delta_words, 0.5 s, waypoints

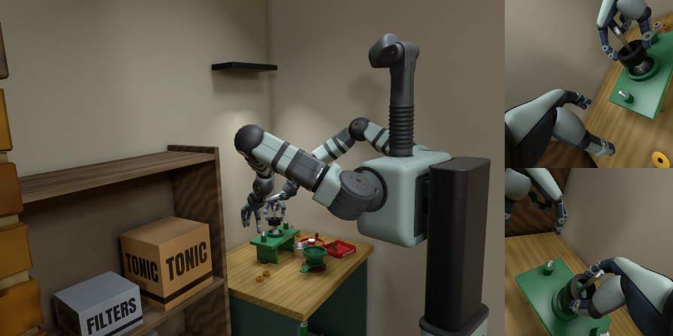R 67 478 1421, -10 96 -26, -93 1 38, 45, tips 13 12 104, 20 69 105, 6 70 105, -8 37 47. L -23 467 1298, -1 100 -1, 54 0 -84, 74, tips 13 4 105, 20 -83 105, 5 -84 105, -8 -34 56. Base. Camera 639, -1 18 98, 100 5 0

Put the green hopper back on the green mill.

R right 2 down 12 near 3 tipaway 0 close 15t502521496i499486498m500493499r500499500 L right 0 tipaway 0 open 1t500500500i500500500m500500500r500500500
